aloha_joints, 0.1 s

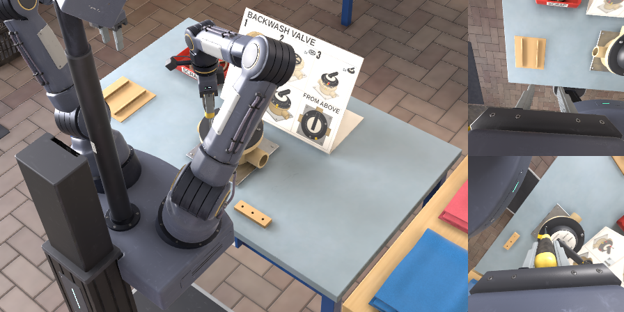R joints -14 35 40 106 -37 68 -65, 337 25 254, 0 0 -100, 68 73 0, 29. L joints 3 -4 -15 109 -21 70 -12, 325 376 307, 0 0 -100, 0 -100 0, 46. Torso joints 567. Base. Camera -645 -980 1540, 50 47 -73, 65 -76 -5
[0.052, -0.073, -0.261, 1.894, -0.375, 1.225, -0.203, 0.42, -0.237, 0.615, 0.703, 1.853, -0.646, 1.192, -1.126, 0.26, 0.567, 0.000, 0.000, 0.000]

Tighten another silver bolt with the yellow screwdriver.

[0.052, -0.073, -0.261, 1.892, -0.375, 1.226, -0.203, 0.42, -0.324, 0.577, 0.578, 1.862, -0.580, 1.144, -0.649, 0.00, 0.567, 0.000, 0.000, 0.001]
